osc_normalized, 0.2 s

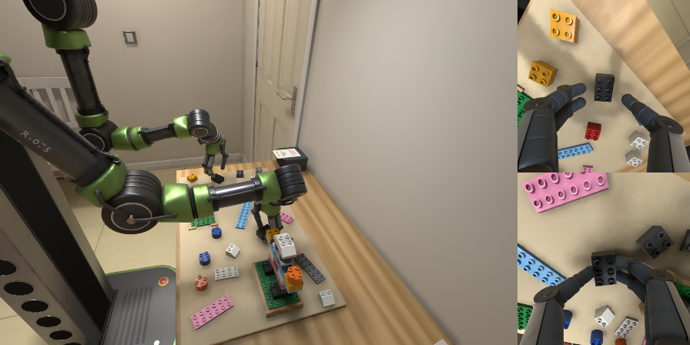R 570 -114 43, 0 0 -100, 47 -89 0, 25, tips 0 -20 144, 12 22 146, -12 22 146. L 448 221 66, 0 0 -100, 73 68 0, 51, tips 0 35 146, 12 -33 147, -12 -33 147. Base. Camera 409 -617 601, 21 81 -55, 97 -22 5

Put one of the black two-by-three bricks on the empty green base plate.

[-0.159, 0.103, 0.099, -0.024, 0.000, -0.099, 0.84, 0.000, 0.001, 0.006, 0.000, -0.006, -0.003, 0.000, -0.006, -0.003, -0.001, 0.001, 0.003, 0.000, 0.000, 0.000, 0.20, 0.000, 0.000, 0.000, 0.000, 0.000, 0.000, 0.000, 0.000, 0.000, 0.000, 0.000, 0.000]
